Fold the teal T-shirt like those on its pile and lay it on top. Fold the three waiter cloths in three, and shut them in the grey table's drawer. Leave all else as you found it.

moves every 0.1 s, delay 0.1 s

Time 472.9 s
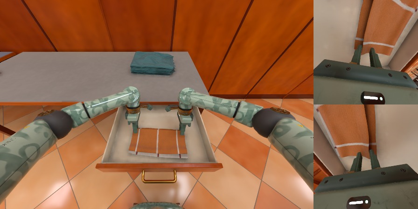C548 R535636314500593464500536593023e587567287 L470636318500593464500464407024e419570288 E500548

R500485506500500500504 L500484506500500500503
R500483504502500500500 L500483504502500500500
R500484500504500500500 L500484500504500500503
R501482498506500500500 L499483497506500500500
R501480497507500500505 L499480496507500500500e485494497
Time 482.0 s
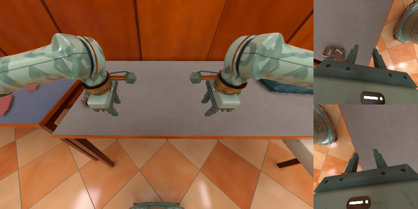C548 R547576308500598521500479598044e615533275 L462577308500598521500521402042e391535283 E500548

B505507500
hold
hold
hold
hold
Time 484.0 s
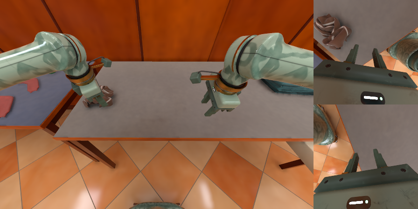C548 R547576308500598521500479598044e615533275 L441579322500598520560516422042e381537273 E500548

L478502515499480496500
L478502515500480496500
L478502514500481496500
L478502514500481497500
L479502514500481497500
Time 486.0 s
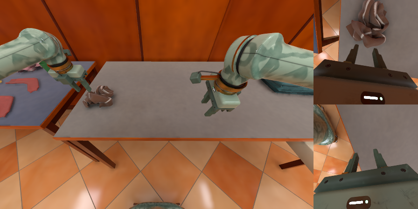C548 R547576308500598521500479598044e615533275 L412583342500599517600500499042e379538270 E500548

L503500494502507506500
L503501493502508506503
L503501492502508507500
L503501492501509507500
L504501492502510508500
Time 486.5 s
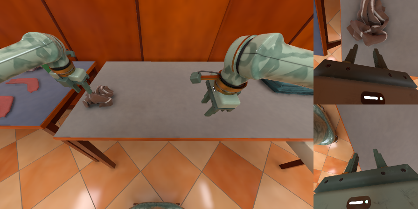C548 R547576308500598521500479598044e615533275 L414583339492597521598511486045e378538268 E500548

L504502492502510508500
L504502492502511509500
L505502492502512510500
L505503492502513510500
L505503492502513510500
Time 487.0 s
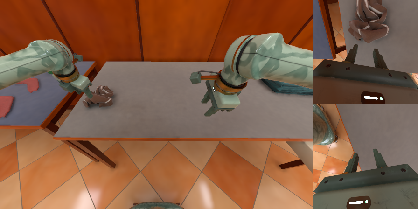C548 R547576308500598521500479598044e615533275 L416585335481594527591527468045e377539268 E500548

L504504493503513511500
L505504493503513511500
L505504494503514511500
L504504495503514511500
L504504496503514511500
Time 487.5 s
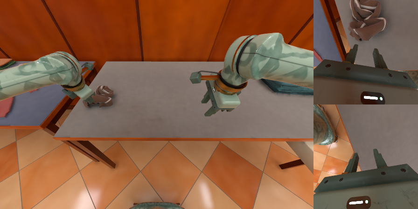C548 R547576308500598521500479598044e615533275 L418587332472588538573545449045e377541267 E500548

L504505497503514512500
L505504498505514511500
L504505499506514509500
L504505500508514508500
L504505500509514508500
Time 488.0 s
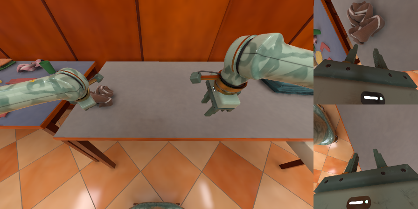C548 R547576308500598521500479598044e615533275 L420590331467578553549562438045e376544265 E500548

L505504500510513507500
L504505500510513506500
L503506500509512506500
L502506501509512506500
L502506501508512506500
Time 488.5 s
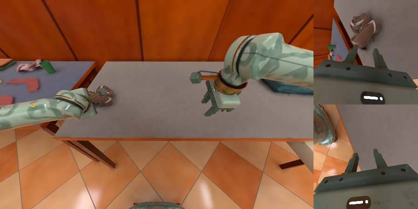C548 R547576308500598521500479598044e615533275 L422593332473564572526577441045e373549260 E500548

L502507501507511505500
L499509506505506503500
L497512513
L495515519
L494515523500501500500
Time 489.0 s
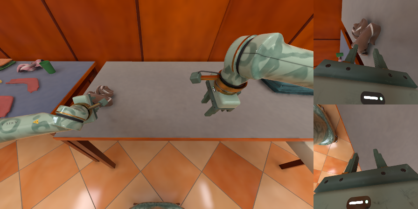C548 R547576308500598521500479598044e615533275 L422598336479556580514583446045e372552258 E500548

L494514523
L494512520
L497508512
hold
L500499500
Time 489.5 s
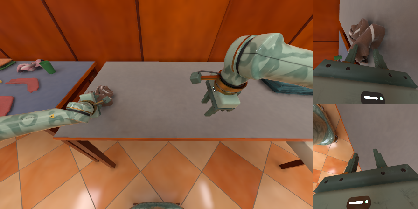C548 R547576308500598521500479598044e615533275 L419604345479556580514583446045e374553261 E500548

hold
hold
hold
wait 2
L500500500500500500493
L500501501500500500485
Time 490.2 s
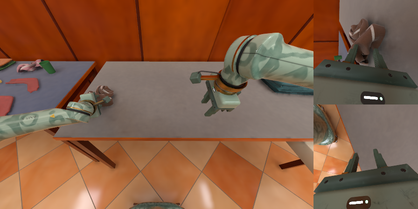C548 R547576308500598521500479598044e615533275 L419604345479556580514583446038e374553261 E500548

L500502502
L499502502500500500490
L499502501500500500490
L500502501500500500493
hold
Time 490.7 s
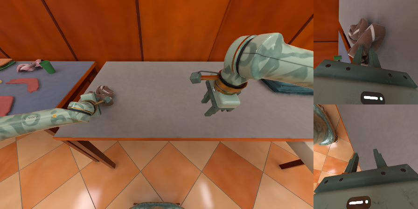C548 R547576308500598521500479598044e615533275 L419605347479556580514583446015e375554261 E500548

L500501501
L499500500500500500494
hold
hold
L500499500501500500495
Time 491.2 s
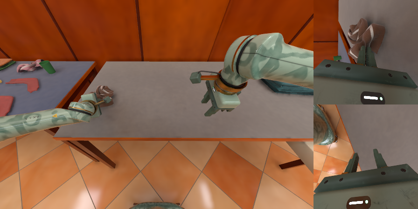C548 R547576308500598521500479598044e615533275 L419606347479556580514583446005e375554261 E500548

hold
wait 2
L500499499
L500495498
L500489496
L500482496
